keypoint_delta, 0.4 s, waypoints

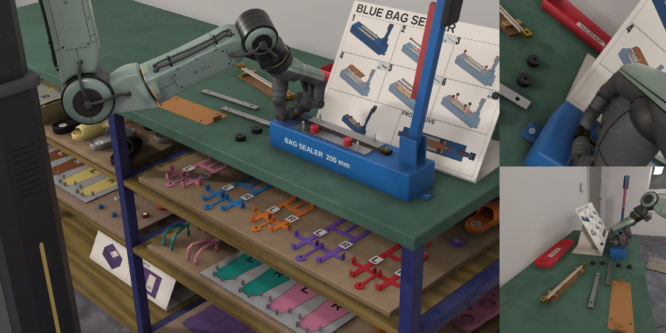R 64 734 1630, 0 100 0, 73 0 68, 3, tips 23 38 128, 25 68 130, 8 52 85, -13 49 75. Base. Camera 795, -2 46 89, 100 5 0

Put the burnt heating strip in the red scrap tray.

R501486501504500503498500497t501506498i501493498m500500495r500501496 B500500500
